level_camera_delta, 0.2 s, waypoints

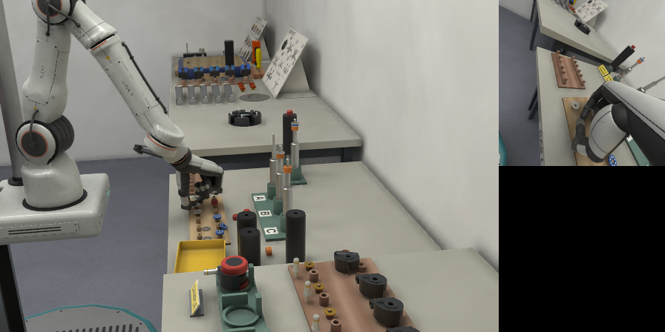R -167 686 1504, 2 100 3, 56 -3 83, 5, tips 25 46 155, 26 83 157, 9 62 96, -14 57 86, -30 56 78. Base. Camera 701, -1 35 94, 100 3 0

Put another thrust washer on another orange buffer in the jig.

R501496499500500500495t500503499i501498499m500500499r500501499l500500499
